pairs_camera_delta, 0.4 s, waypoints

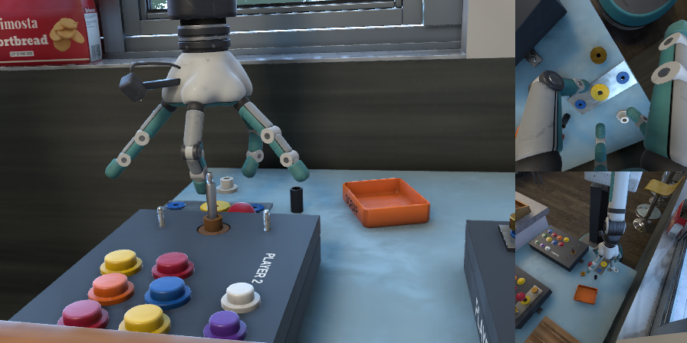R -53 5 721, 5 97 25, 23 -26 94, 82, tips 0 -41 143, 113 -37 129, 31 43 147, -32 42 146, -113 -36 129. Base. Camera 1050, -5 -96 -28

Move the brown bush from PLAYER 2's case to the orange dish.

position x=-1 y=-14 z=-4 rotation rx=-0.2 ry=+0.0 rz=+0.1 grip=-16 thumb thumb_x=+0 thumb_y=+0 thumb_z=+0 index index_x=+0 index_y=+0 index_z=+0 middle middle_x=-7 middle_y=-10 middle_z=-4 ring ring_x=+8 ring_y=-9 ring_z=-3 little little_x=+1 little_y=+0 little_z=+1 | base forward=+0 left=+0 turn_left=+0.0
